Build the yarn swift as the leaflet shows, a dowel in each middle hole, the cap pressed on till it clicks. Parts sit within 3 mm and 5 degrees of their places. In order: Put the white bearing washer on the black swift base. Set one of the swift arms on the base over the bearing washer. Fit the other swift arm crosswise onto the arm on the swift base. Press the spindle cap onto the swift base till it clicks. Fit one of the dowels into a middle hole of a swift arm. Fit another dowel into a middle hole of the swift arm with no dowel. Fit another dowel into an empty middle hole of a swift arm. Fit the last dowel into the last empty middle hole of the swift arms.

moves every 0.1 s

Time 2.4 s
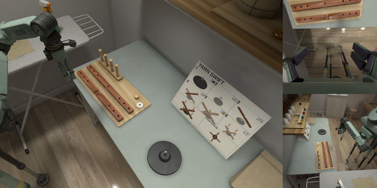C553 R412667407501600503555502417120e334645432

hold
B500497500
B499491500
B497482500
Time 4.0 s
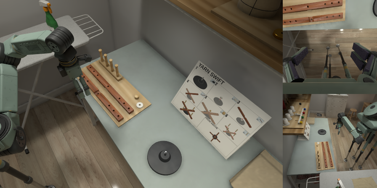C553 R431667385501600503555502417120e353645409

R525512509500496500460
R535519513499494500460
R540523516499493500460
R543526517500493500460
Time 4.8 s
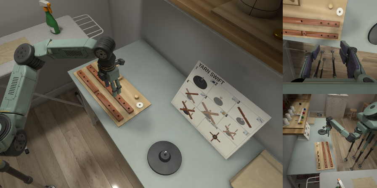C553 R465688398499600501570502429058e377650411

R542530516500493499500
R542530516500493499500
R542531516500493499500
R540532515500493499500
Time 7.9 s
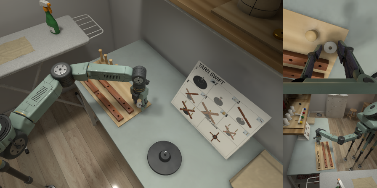C553 R496740410500600500582500443045e405677410

R501501500500500500460
R501501500500500499460
R500501500
hold
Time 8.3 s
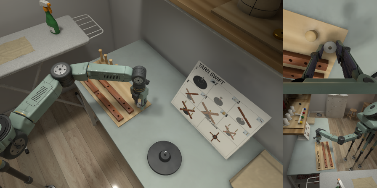C553 R496739410501600500582499443037e405677410

hold
hold
hold
hold
R501488497
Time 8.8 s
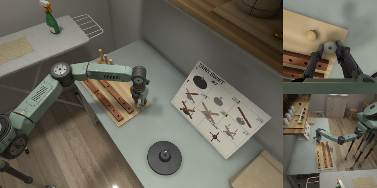C553 R496739410501600500582500443037e405677410

R503474492500502500500
R509468477500507500500
R515472463500512500500
R518478455500514500500
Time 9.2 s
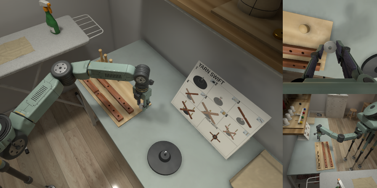C553 R500727399501600500575499433037e409671407

R519481452500515500500
R519483451500515500500
R519485452500515500500
R519485451500515500500
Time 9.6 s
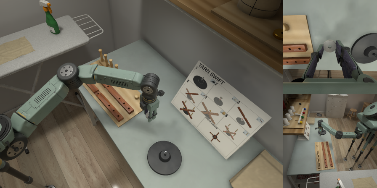C553 R509720378501600500558500418036e419668399

R519486451500516500500
R520486451499516500500
R520487452499515500500
R519488451500515500500
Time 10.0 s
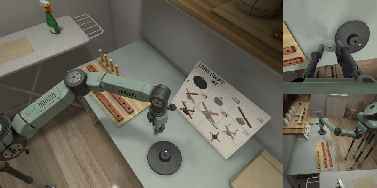C553 R517714357500600499537499407036e430665387

R519489450500515499500
R519492451500515499500
R518496455500515499500
R514507467500511500500
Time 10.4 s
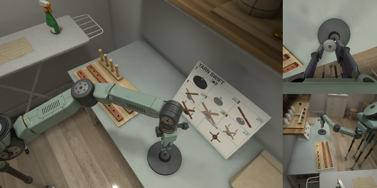C553 R525711337501600500516499401036e441664372

R508516481500506500500
R503520492
R501516498
R500508500
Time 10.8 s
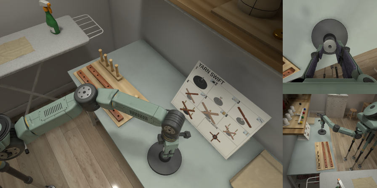C553 R526718333501600500513500401036e443668369

R500503501
hold
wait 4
R499501500
R497503500
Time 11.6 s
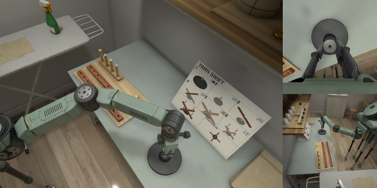C553 R526719334501600500513499401036e443668370

R498508500
R499511500
R500512500
R500512500
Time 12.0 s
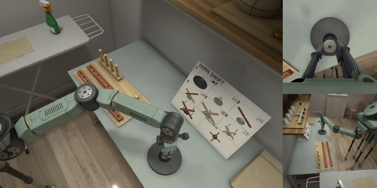C553 R526723334501600500513500401036e443670371

hold
R500503500
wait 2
R500501501
R499501502
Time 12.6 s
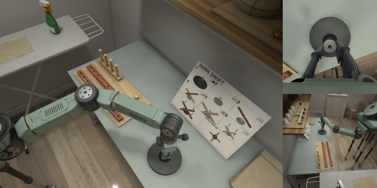C553 R526725334501600499513499401036e443671371

R498501501
R498501499
R499501498
R501501497
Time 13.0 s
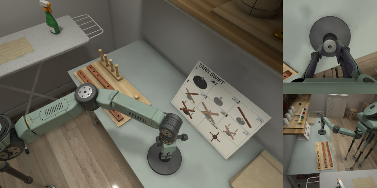C553 R525725334501600500513499401036e443671372

R502501498
R503500499
R503499500499500500500
R503499501
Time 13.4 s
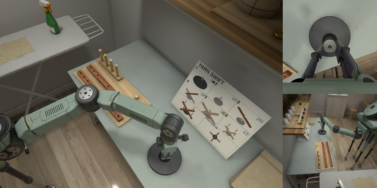C553 R525725333499600499513499401036e443671371

R503499502
hold
R502499502
R501499501
hold
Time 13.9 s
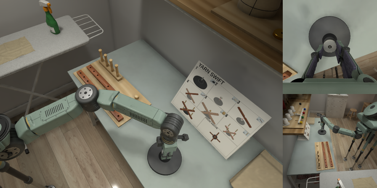C553 R525725333500600499513499401036e443671371

hold
R501507500
R501514500
R501517501
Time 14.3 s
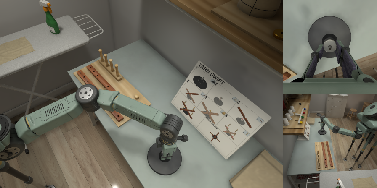C553 R525728333500600499513499401036e443672372

R501513501
R501508500
hold
hold
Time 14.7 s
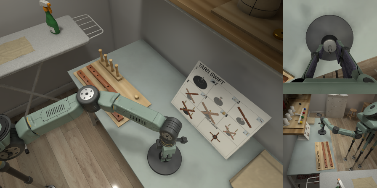C553 R525732333500600499513499401036e443674372

hold
R501500501500500500518
hold
hold
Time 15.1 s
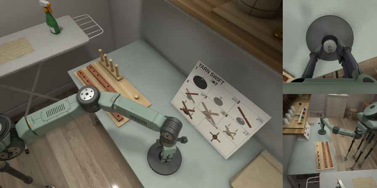C553 R526732334500600499513499401046e443674372

hold
hold
hold
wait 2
R500484500
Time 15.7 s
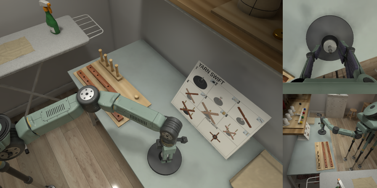C553 R525731334500600499513499401054e443674372

R499470501500499499500
R491468508501494497500
R483477517502488496500
R479486524502484494500e476490534
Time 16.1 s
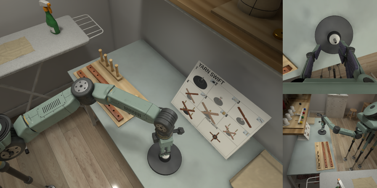C553 R521719339505600501525500403054e439667377

R477492524502482494500
R476495525503482494500
R476496526504482495500
R476496526505482496500
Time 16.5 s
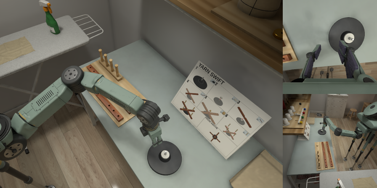C553 R511717349513599509550501414054e427663390

R476498526506482496500
R476498525506482496500
R476498526507482497500
R476498526507482497500
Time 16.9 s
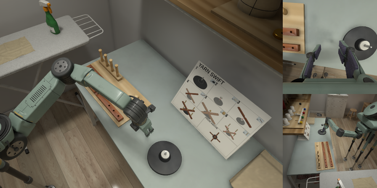C553 R500716360515596522571505430054e417658397

R476499525507482497500
R476499525507482498500
R475499526507482498500e485499509
R476499525507482497500e486508512
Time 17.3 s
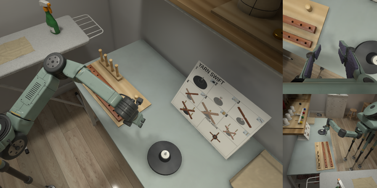C553 R490716371512593535588507452054e409654401

R475500526507482497500e486504510
R475500525507482498500e486495506
R476499525507482498500e486492504
R476499525508482498500e488493503
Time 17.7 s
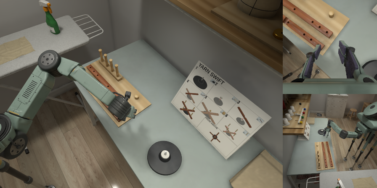C553 R479715382505588547597507478054e403653404

R475500525508482498500e488493503
R475500525507482498500
R475500525507483499500
R476500525507482499500
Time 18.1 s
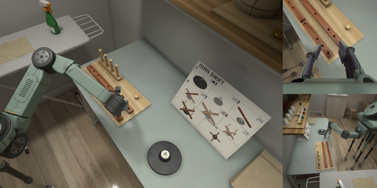C553 R468715393493582556600505505054e397651406

R475500525508482499500
R475501525508482499500
R474501525508482500500
R475502525507482501500
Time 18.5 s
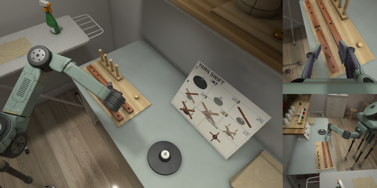C553 R457716404478576562595502532054e393649407

R475503525507481502500e495495499
R475503525507481502500e497495498
R475505524507482503500
R476513523505485503500
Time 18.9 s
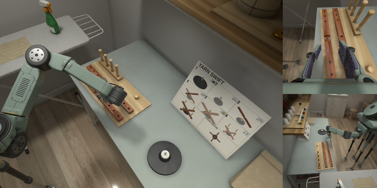C553 R447718414459569560583500556054e391648407

R478523522504487503500
R484527517503492502500
R491525510
R496515504
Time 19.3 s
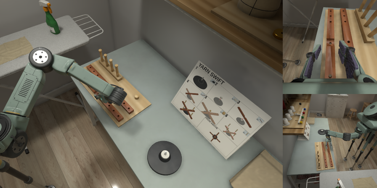C553 R440728421452566558577500564054e390653409

R499505501
hold
hold
R499509502
R498517505
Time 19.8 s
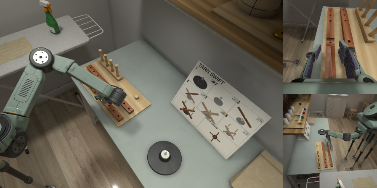C553 R440730421452566558577500564054e390654410

R497520506
R497515504
R498509502
hold
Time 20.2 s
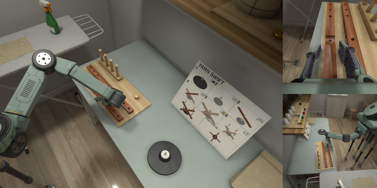C553 R439736423452566558577500564054e390658411

hold
R500500500500501500460
R500500500500501500460
R500500500500500500460
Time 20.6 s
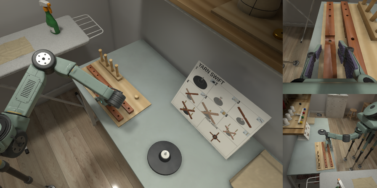C553 R439737423453566558578500563050e390658411

R500500500500500500460
R500500500500500500461
hold
hold
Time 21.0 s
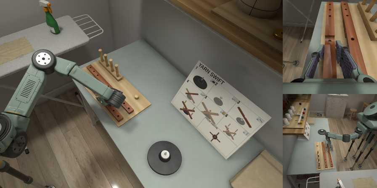C553 R439737423453566559578500563034e390658411

hold
hold
hold
R501486496500501500500
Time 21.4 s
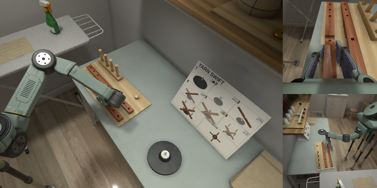C553 R439737423453566559578500563033e390658411

R502472490500504500500
R504469475500510500500
R507476461500516500500
R513483455500518500500
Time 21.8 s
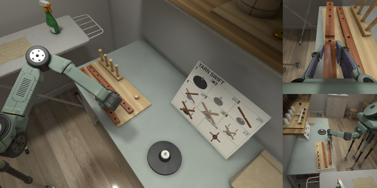C553 R441726413462566564586499551033e389650408

R517486454500519500500
R522488456500519501500
R525489458500519501500
R527489460500519500500
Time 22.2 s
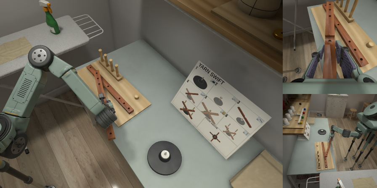C553 R450720394481566573597500525033e397645403

R529490459500520500500
R531490459500520500500
R531491461500519500500
R531491461500519499500
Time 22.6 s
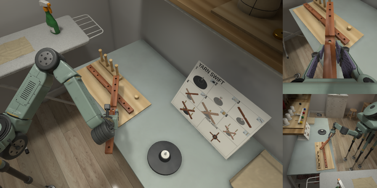C553 R461717379500566575600500499033e407643396

R532491461500519499500
R533491461500519500500
R534492462500520500500e520504486
R535492462500520499500e522516492
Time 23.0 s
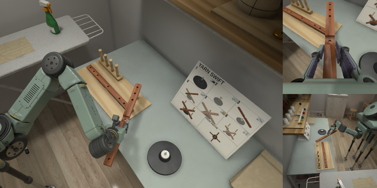C553 R477712360524566571595500468033e416643389

R536492462500520499500e522516491
R538493462500519500500
R539494463500519500500
R541494465500519499500e517512489
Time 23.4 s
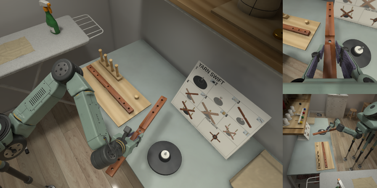C553 R491710346541566563584500445033e425648384

R545495467500519499500e518521493
R549498470500519499500
R547501473500517499500
R535509481500513499500
